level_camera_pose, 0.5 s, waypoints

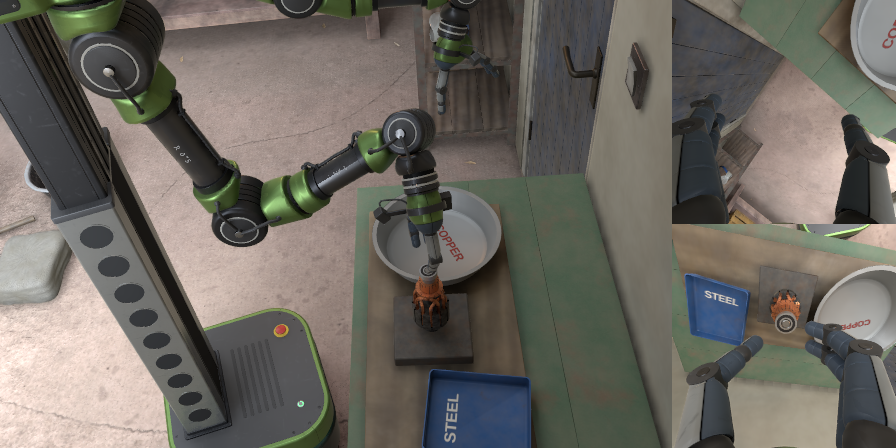R 32 958 815, 0 100 0, -20 0 98, 46, tips 0 -32 145, 12 31 147, -12 31 147. L 166 978 1305, 27 96 1, -84 24 -49, 126, tips 0 75 145, 12 -74 147, -12 -74 147. Base. Camera 1232, -10 72 68, 99 14 0
R508739454500600500480500598046t500500500i500500500m500500500 L541744576527596501416524451126t500500500i500500500m500500500 B500500500

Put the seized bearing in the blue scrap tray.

R508752454500600500479500598046t500499500
